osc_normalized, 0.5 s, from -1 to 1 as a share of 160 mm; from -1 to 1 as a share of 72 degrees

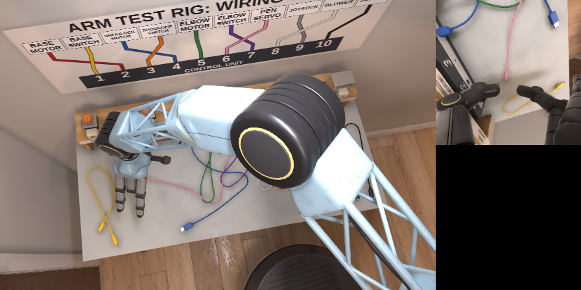R 654 484 118, -6 2 -100, -89 45 6, 30, tips 0 -28 158, 30 124 157, 0 26 160, -30 120 161. Base. Camera 362 338 1157, 28 -8 -96, -27 -96 0

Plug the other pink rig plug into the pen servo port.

[-0.001, 0.018, -0.423, -0.002, -0.003, 0.008, 0.61, 0.000, 0.000, 0.000, 0.000, 0.000, 0.000, 0.000, 0.000, 0.000, 0.000, 0.000, 0.000, 0.000, 0.000, 0.000]
